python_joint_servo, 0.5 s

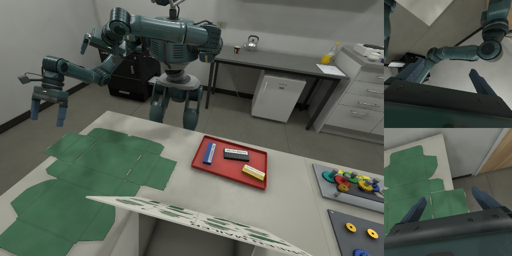R joints 51 19 -16 78 22 -88 12, 668 -281 956, 59 -1 -81, -2 -100 0, 110. L joints 107 8 -90 70 -40 64 -90, 449 -154 1144, -22 -71 -67, 60 -64 48, 110. Torso joints 369. Base. Camera 1051 367 1387, -76 -16 -63, -26 96 6
right.servo_j([0.883, 0.338, -0.273, 1.369, 0.375, -1.538, 0.205])
right.gripper.move(0.110)
left.servo_j([1.874, 0.134, -1.571, 1.227, -0.692, 1.113, -1.568])
left.gripper.move(0.110)
torso.move(0.369)
base.move(0.000, 0.000, 0.000)

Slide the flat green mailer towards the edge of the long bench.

right.servo_j([0.886, 0.338, -0.273, 1.370, 0.376, -1.540, 0.205])
left.servo_j([1.697, 0.221, -1.524, 1.199, -0.286, 0.545, -1.250])
torso.move(0.368)
